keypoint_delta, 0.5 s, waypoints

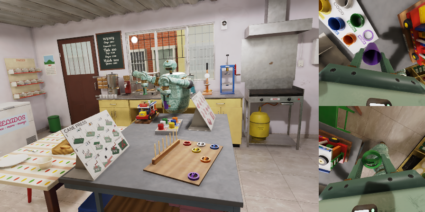R -189 326 2245, 0 100 0, -33 0 94, 53. L 38 352 1737, -1 100 1, -50 -2 87, 46. Base. Camera 1413, -1 21 98, 100 7 0

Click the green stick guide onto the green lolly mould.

R500500500497500511504500489 L498574474503501492497499500 B500500500
